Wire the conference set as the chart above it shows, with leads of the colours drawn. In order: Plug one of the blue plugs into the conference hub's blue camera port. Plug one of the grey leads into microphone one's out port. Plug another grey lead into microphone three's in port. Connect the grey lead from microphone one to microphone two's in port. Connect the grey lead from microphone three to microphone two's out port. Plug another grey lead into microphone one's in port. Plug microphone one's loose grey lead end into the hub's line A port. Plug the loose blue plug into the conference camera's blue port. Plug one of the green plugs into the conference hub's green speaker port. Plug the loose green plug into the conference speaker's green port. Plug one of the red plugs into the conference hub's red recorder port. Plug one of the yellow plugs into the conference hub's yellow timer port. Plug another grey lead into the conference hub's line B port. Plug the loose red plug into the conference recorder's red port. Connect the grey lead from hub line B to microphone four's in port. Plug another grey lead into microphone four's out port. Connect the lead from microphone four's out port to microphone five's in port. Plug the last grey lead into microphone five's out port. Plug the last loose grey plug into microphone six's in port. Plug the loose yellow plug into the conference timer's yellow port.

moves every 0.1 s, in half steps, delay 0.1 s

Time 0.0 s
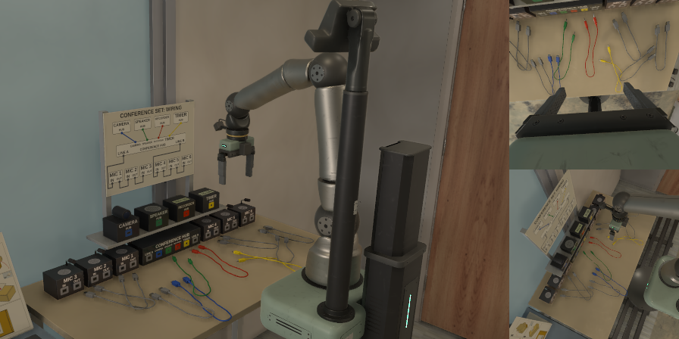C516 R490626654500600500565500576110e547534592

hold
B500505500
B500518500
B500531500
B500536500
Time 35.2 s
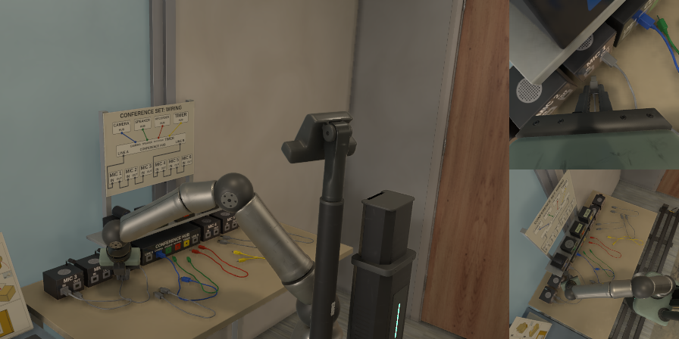C516 R407697625493584554599500512014e491609574

R501484493500490500500
R501472484500482500500
R495474476500474500500
R487484471500468500500
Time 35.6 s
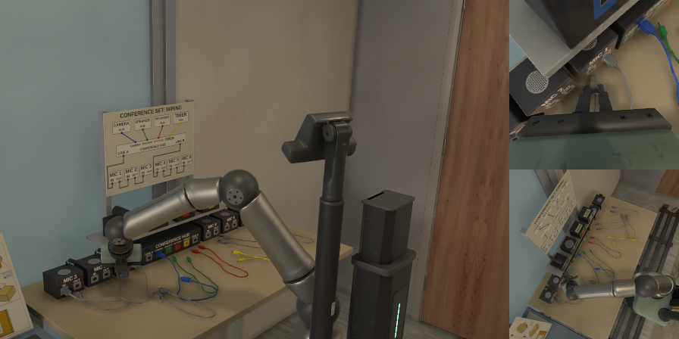C516 R407694623488584553597500522014e494607574

R484490468500464500500
R484496468500464500500
R482498466500464500500
R481500468500464500500
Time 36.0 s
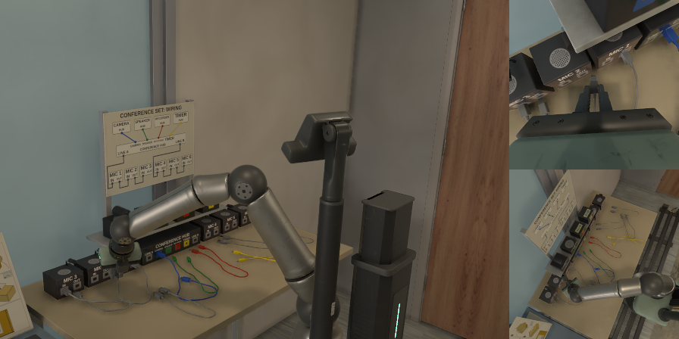C516 R404692616474584548588500548014e499603574

R479500469500464500500
R478502468499464501500
R474506478499468501500
R474510489500476500500
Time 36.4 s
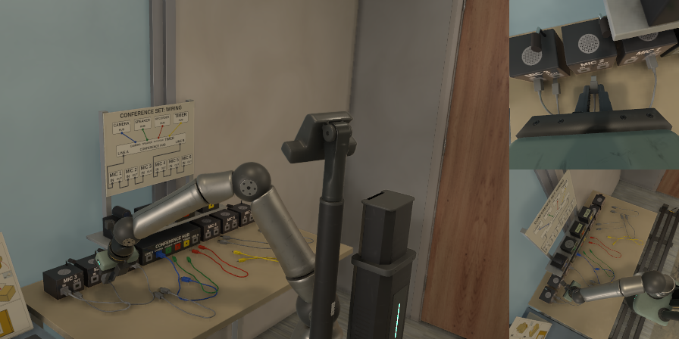C516 R399692609461584539571500570014e501602576

R484508496500486500500
hold
hold
R500500500
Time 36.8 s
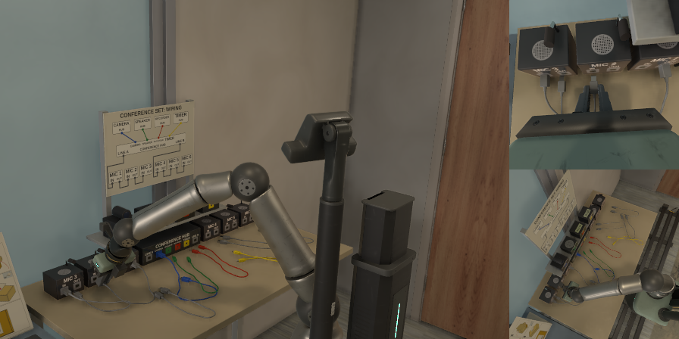C516 R396693608458584535565500576014e500603577

R499500501
R494500503
R492500506
R490500507
R489500509
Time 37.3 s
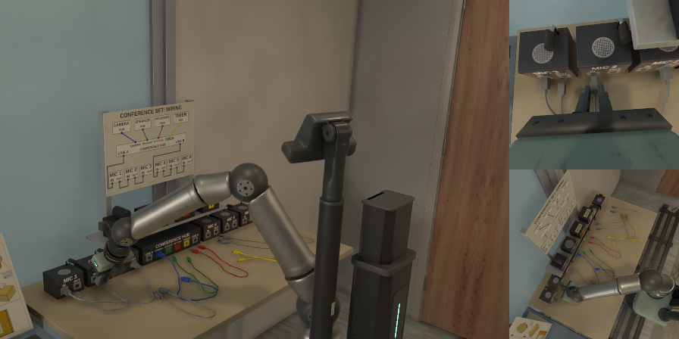C516 R395693609458584535565500576014e499603578

R488500510
R486500512
R483500517503500503500
R481502520506500506500
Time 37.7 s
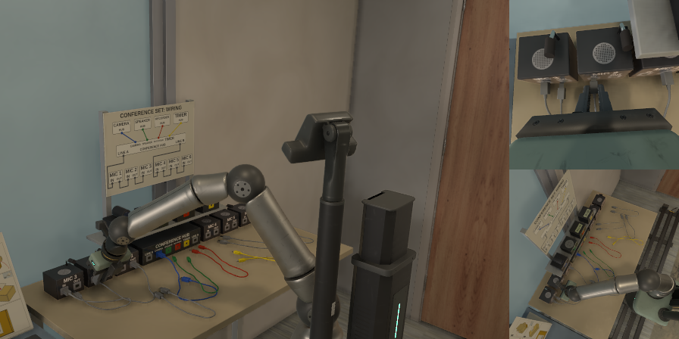C516 R393693611459584535565500576014e497604579

R477502525
R477502525504500507500
R481502523
hold
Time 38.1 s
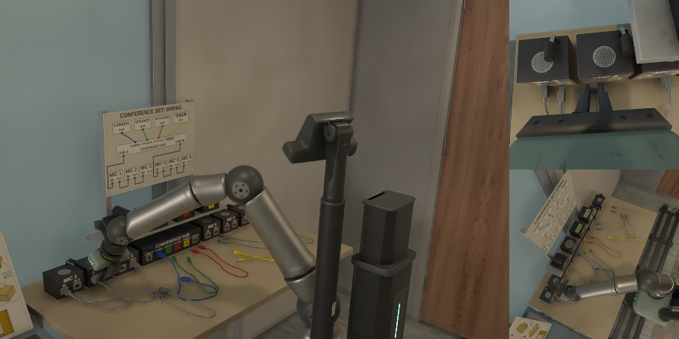C516 R392693611459584536565499576014e496605579

hold
R490500510502500504500
R500500500500500500500
R503500497500500500500
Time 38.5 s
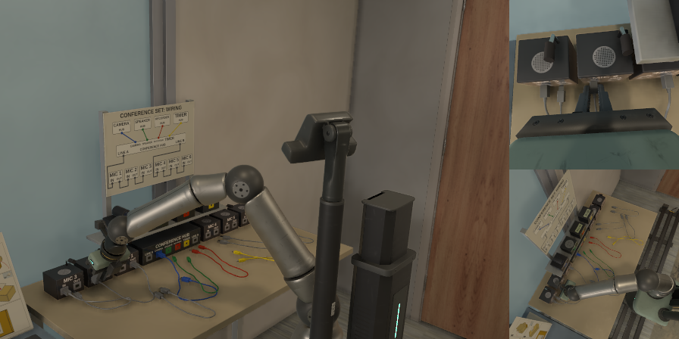C516 R392693612459584535565500576014e497605580

hold
hold
R500500500
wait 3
R500500500500500500511
hold
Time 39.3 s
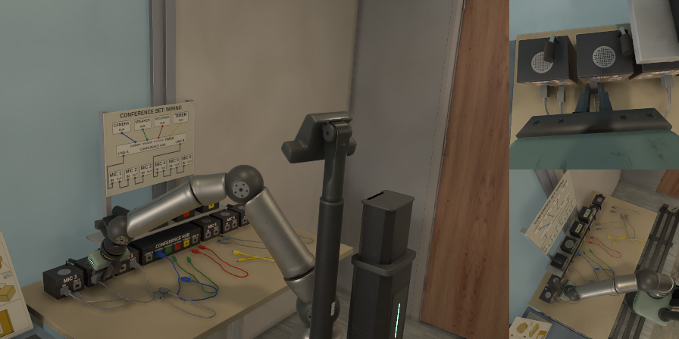C516 R392693612459584536565500576014e497605579

hold
hold
R507496493
R519488474499502499500
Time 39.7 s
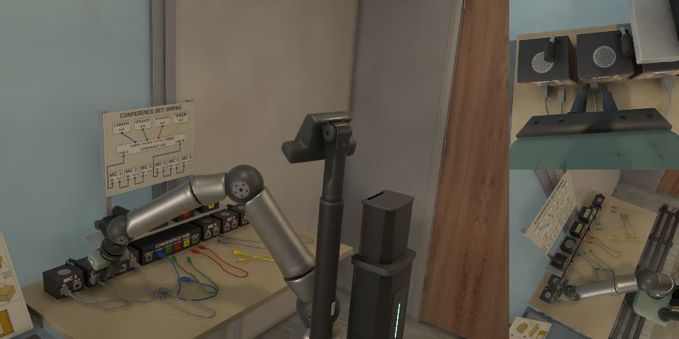C516 R392693611459584536565500576025e497605579

R512482459497502497500
R468486453496504496500
R438492452497506494500
R441496452498504496500
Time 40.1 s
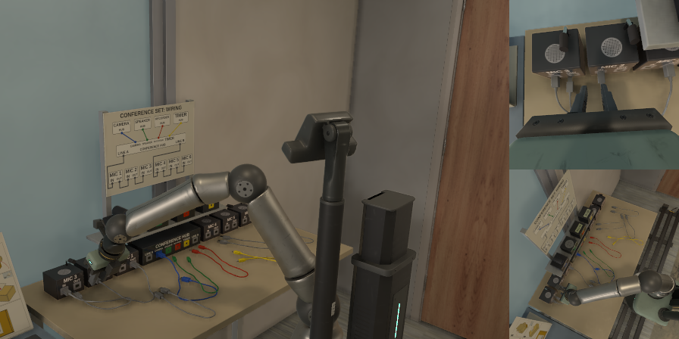C516 R391690604461585535567500575025e497605577

R461494460499502499500
R480498481
hold
hold
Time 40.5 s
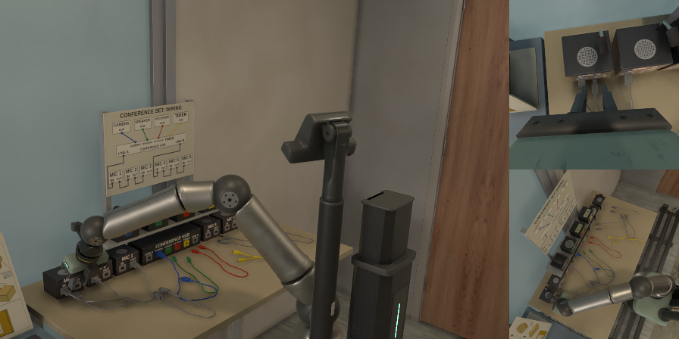C516 R381689596464587535568500573025e489610574

hold
hold
R507512515500504500500
R515524528499508499500
R513532524
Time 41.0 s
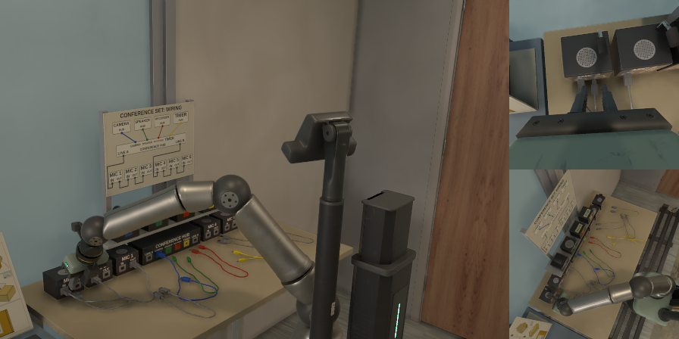C516 R382690597464586535569499572025e489610575

R507530513499502501500
R513520515
R520504519
R513492512501500499500
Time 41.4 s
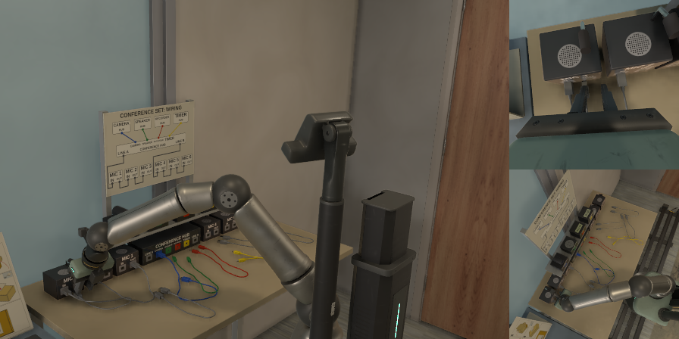C516 R385696601464587535571501571025e489610576

R500478494
R490476479
R487484473
R490494482
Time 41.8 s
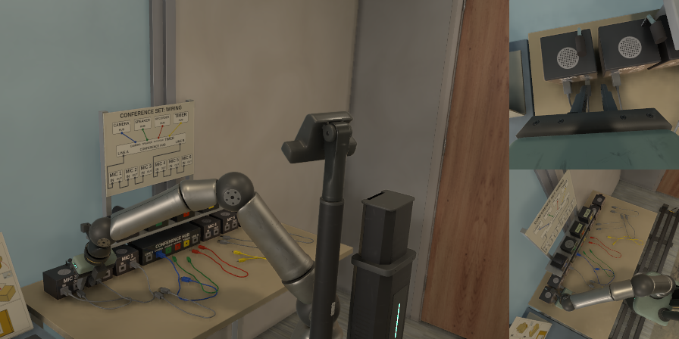C516 R386692601465587535571500571025e491609576

hold
hold
R500498500
hold
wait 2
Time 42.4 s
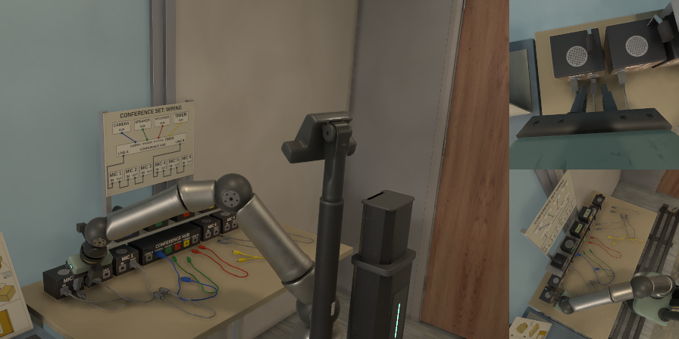C516 R384691598465587535571500571025e490609575

R500498500
hold
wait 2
R499516499500508500500
R497530497500514500500
